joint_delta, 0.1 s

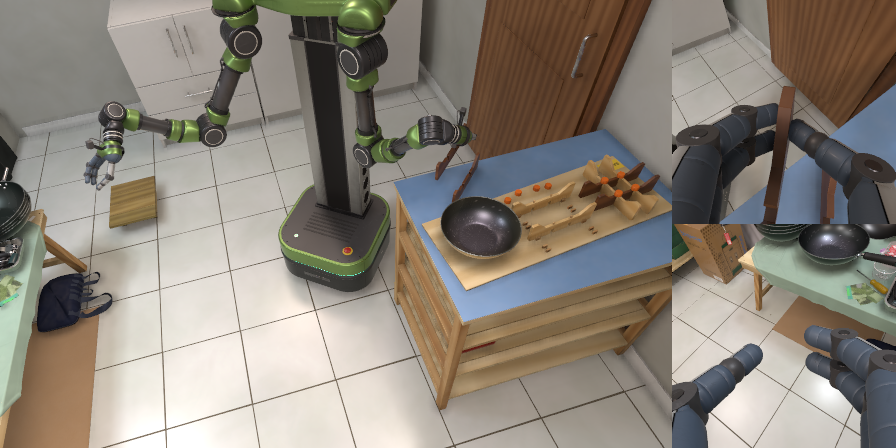R joints 42 26 102 60 -94 65, 644 -525 172, 79 -20 -57, -25 -97 0, 32, tips 0 -25 146, 12 24 147, -12 24 147. L joints 67 -3 140 -55 -97 149, 6 543 159, -82 -2 -56, 2 100 -7, 3, tips 0 10 144, 12 -10 146, -12 -10 146. Torso joints 477. Base. Camera 1304 740 1206, -57 -32 -76, -40 91 -8

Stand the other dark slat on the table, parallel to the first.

R500500500500500500501t500500501i500500500m500500500 L501455461506541569497t500477487i500520490m500519490 B500500500
